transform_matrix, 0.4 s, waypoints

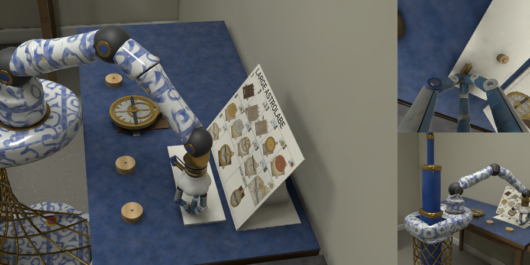R 519 -336 33, -1 -1 -100, 100 1 -1, 1, tips 0 -10 146, 6 4 146, -7 4 145. Base. Camera 265 -1357 1266, 18 72 -67, 98 -19 6
matrix: -0.009 1.000 -0.005 0.519 1.000 0.009 -0.008 -0.336 -0.008 -0.005 -1.000 0.033; gripper: 0.001; thumb: 0.000 -0.010 0.146; index: 0.006 0.004 0.146; middle: -0.007 0.004 0.145
base: 0.000 0.000 0.000

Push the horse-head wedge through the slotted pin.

matrix: -0.009 1.000 -0.005 0.518 1.000 0.009 -0.008 -0.336 -0.008 -0.005 -1.000 0.065; thumb: 0.000 -0.002 0.142; index: 0.001 -0.003 0.141; middle: 0.000 -0.002 0.141
